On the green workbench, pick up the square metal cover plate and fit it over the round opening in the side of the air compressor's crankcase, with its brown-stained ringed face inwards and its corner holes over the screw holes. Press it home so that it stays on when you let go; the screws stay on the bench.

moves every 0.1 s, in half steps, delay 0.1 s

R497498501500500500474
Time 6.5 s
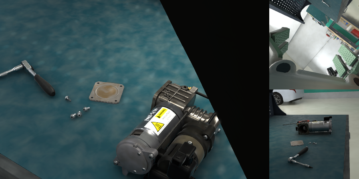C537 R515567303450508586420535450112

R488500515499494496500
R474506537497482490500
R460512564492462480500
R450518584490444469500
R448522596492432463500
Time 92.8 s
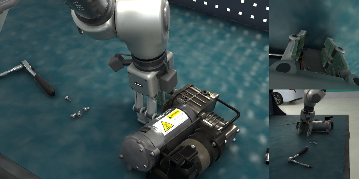C537 R516636415515597519559476577048

hold
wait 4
R499496497
R497494497
R493494495
R491492497500500500534
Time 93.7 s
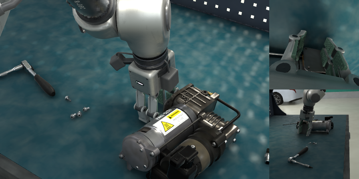C537 R516635416515597519559476577048

R487492502
R486492508499502502500
R498498512490506509500
R513504516482508519500
R519508518478508524500
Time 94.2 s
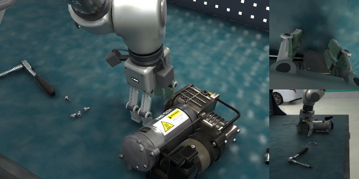C537 R514634417513598516561479576080

R518506515481508523500
R509502510488506517500
R508500503492504510500
R505498498
R506500494496500499500
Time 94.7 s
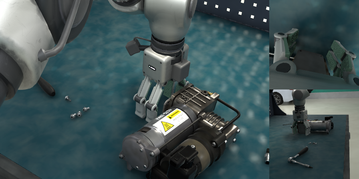C537 R518636421497600502567500574082

R505496491
R503498492499500497500
R502496494499500497500
hold
hold
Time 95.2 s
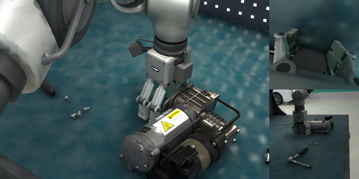C537 R519637419498600500567501574082

hold
hold
R499496497505500504496
R499494496506500506484
R502494494505500504500
hold
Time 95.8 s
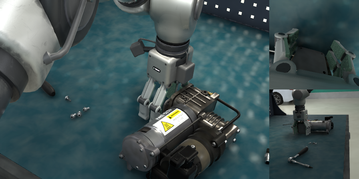C537 R519636419496600502567501574074

hold
R499498497
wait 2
R496496501
R491494507
R482492519499500497500
R475492529498500495500
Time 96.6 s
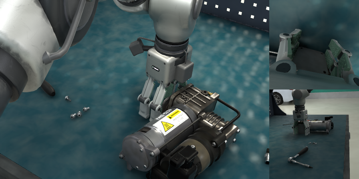C537 R518636420496600502567501574071

R467494537496500494500
R468496535496500494500
R478498524
R487498512
R496496505501500498500
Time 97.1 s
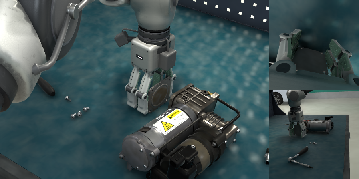C537 R512636428500600499567501574071

hold
R499496497
hold
R499496497
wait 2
R499498497
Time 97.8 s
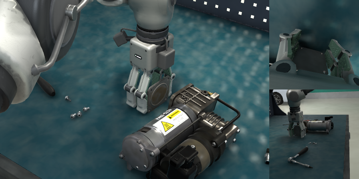C537 R512636429501600499567500574071

hold
R499500497
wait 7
R499498497
hold
hold
hold
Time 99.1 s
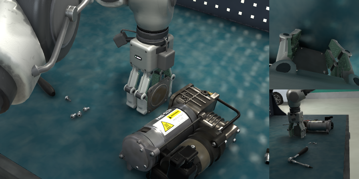C537 R512637429501600499567500574071

hold
hold
R499498497500500500510
R499498497502500501504
R499498497502500501510
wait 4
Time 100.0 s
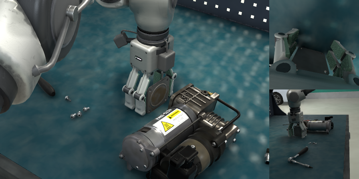C537 R512637429500600500567500574081

R498496499
hold
hold
hold
R499472497
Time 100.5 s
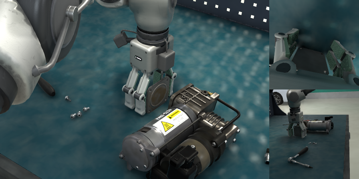C537 R512637429500600500567500574081

R501446496
R504422495
R507416492500504500500
R510418491500520500500
R514432490500540500460
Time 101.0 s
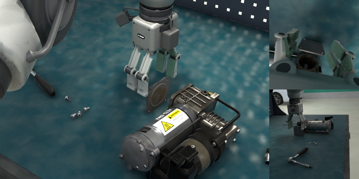C537 R513622428500600500569500573081

R512456490500562500460
R510476491499578502460
R505488493501586503500
R504492495502586501500
R504494495502586501462
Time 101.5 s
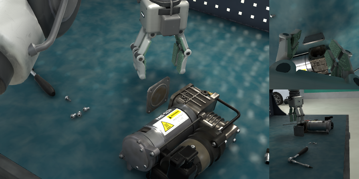C537 R516614426499600500598501519060

R506498496502586501500
R505502493502586501500
R505506493502584501500
R502508494501572503500
R501512496499554502500
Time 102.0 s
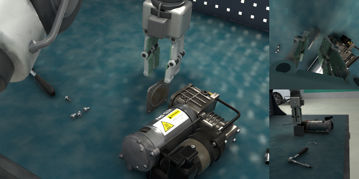C537 R517615425499600502585502447034

R499508497500530500500
R499502497
hold
hold
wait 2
R499510497500500500492
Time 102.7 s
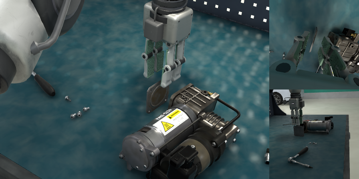C537 R518617425498600502573503432034

R498526499
R498544499500498500500
R498552499500498500500
R496556499
R498552499
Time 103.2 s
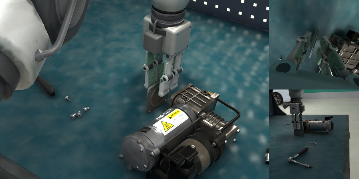C537 R518626426498600502574503433026

R498540499
R499528497
R497510497
hold
R498496499
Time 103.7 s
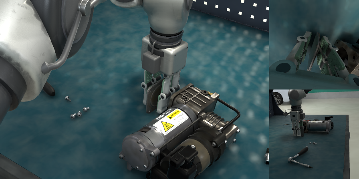C537 R517636426498600502574503433026

R498496499500500500490
hold
R499496497
hold
hold
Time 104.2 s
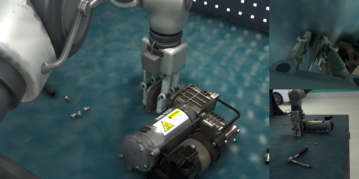C537 R517636426498600502574503433026

hold
R499496497500500500484
hold
hold
hold
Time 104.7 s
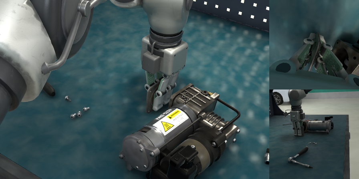C537 R517636426498600502574503433005

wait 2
R501480498
R501464496
R506448494497500497500
R510442489490500492500
R513448488484498486500
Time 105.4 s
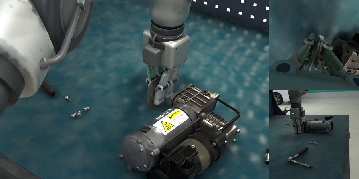C537 R518630425499600501574502433004

R513458488480498480500
R513470488477500477500
R510476489475500476500
R510480489475498476500
R510482489477498477500
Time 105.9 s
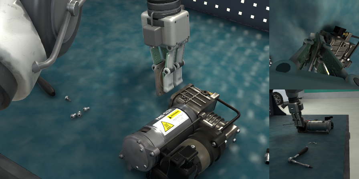C537 R522621423515598484573478435004

R510484489476498478500
R509488488478498479500
R508494490483500483500
R503494491488500487500
hold
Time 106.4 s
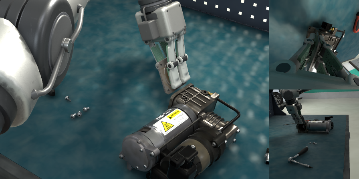C537 R525618421532589466568454442004

hold
hold
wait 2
R502498494
R503498491
R503498491
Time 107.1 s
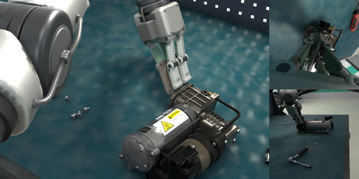C537 R525618420534587464566450444004

R501496496
R501496498
hold
hold
hold
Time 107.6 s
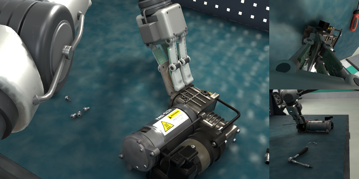C537 R526619419534587464566451444004

hold
R498494495499498502510
R498492495499498502507
R499492496500500500500
R499496496501500498511
R502496494
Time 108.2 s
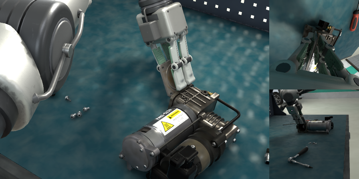C537 R526618419534587464567451444013

R503492492500500500509
R505492493
R505492491500500500512
R503494492
R503494492500500500505
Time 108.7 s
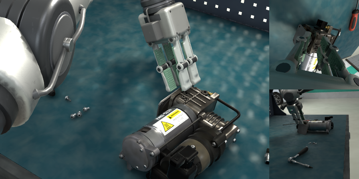C537 R527617418534587464567451444027

R502496494
R503498492500500500506
R503498492
R505498493500500500506
R504498495
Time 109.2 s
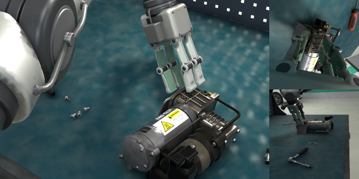C537 R528617417533587464567451444042

R503500492500500500505
R503500492
R503500492501500498506
R503500492
R502498494
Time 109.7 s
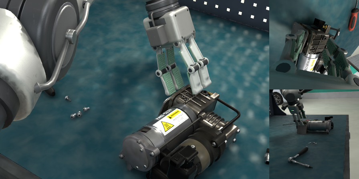C537 R529619416534587463567450444057

R502498494
hold
hold
hold
hold
R486490508
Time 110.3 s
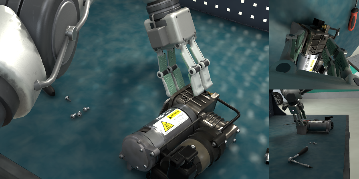C537 R530619415534587464567450444057

R474484518501498503500
R466478524502484507500
R466476522504470512506
R471478515505456517500
R480484508508450520512
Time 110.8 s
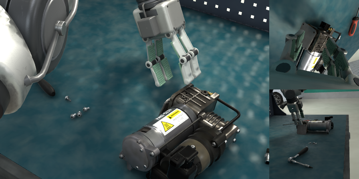C537 R523615421533589470577456454057

R489488502507448522500
R491490501507446522505
R491494501507446522500
R493494502510446521506
R495496502510446521500
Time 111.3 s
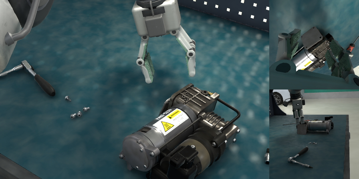C537 R521614422526596490596474494077

R497500501507446522500
R497502501507448522503
R495504502507448522500
R497506503507446522500
R497510503507446522500
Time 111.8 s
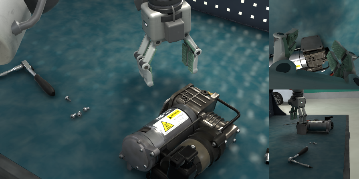C537 R520615423509600505592490538083

R495518502507446522500
R491528501506450519500
R491542495504468512500
R494552487502486505500
R497548486
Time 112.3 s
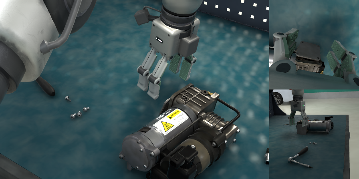C537 R519623423491599510572500570083

R500534489
R501516492
R499504496
hold
hold
hold
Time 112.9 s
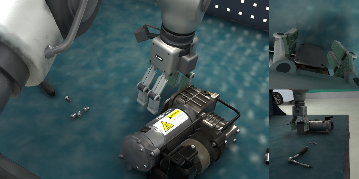C537 R519630422491599510571500570083

R501496496
R505496493500500500495
R505496493
R502496494
hold
R499496497500500500488
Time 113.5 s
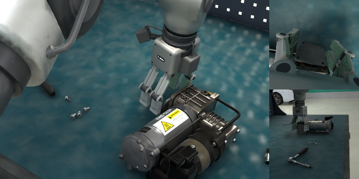C537 R520630421491599510571500570078

R499496497
hold
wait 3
R496492501499500497500
R492486505496500494500
R489484507495500490500
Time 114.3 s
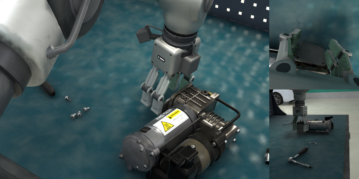C537 R520630421491599509571500570071

R490486505497500484500
R492490504501500479500
R493490502504500478500
R493492502504500478500
R496494501504500478500
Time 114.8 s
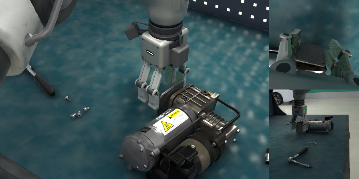C537 R518628423505600508571491570071

R496494499506500479500
R497494497508500479500
R497494497509498480500
R494494498509498480500
R496496499511500483500
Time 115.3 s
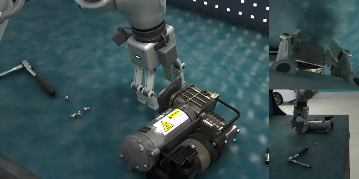C537 R517627423523597513568475569071

R496494499512500483500
R499496497514500484500
R497494497514500484500
R499496497516500485500
R499496497516500485500
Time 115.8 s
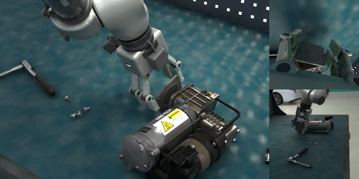C537 R517627423537590522563458566071

R499496496517500487500
R499496496519500488500
R500496494519500490500
R500496494519500490500
R502498494519502490500
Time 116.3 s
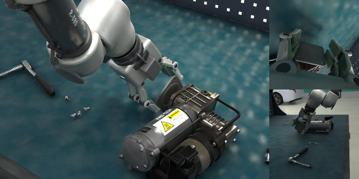C537 R517627422548581535557442558071

R505498493518502492500
R506498494515502493500
R506498494510500495500
R504498495
hold
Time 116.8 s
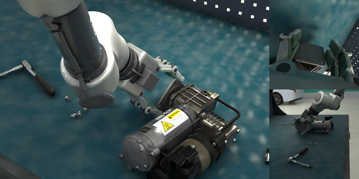C537 R518628421554572544553430549071

hold
hold
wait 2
R504496495
R507498492
R509498493
